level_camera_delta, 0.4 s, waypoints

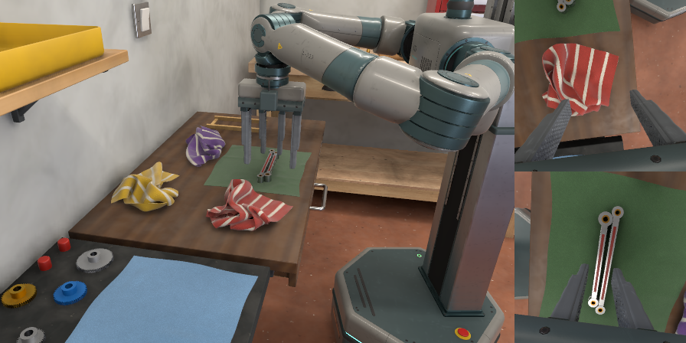R 43 464 1072, 0 100 0, -98 0 20, 35. L 30 377 814, -1 100 0, 98 1 -21, 87. Base. Camera 1333, 0 45 89, 100 -1 0

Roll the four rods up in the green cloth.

R544502537500500501497 L524526549501499500476
